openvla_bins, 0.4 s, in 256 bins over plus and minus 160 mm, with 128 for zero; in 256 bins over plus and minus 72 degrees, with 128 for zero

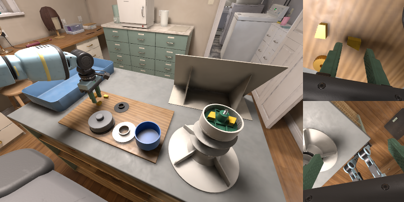R 425 72 166, 0 74 67, 54 56 -63, 110. L -289 -16 640, 0 75 67, -21 65 -73, 38. Base. Head 23 42. Camera 472, 0 -74 -67

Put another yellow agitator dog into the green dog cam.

128 128 128 128 128 128 255 130 135 134 128 128 128 88 128 128 128 128 128
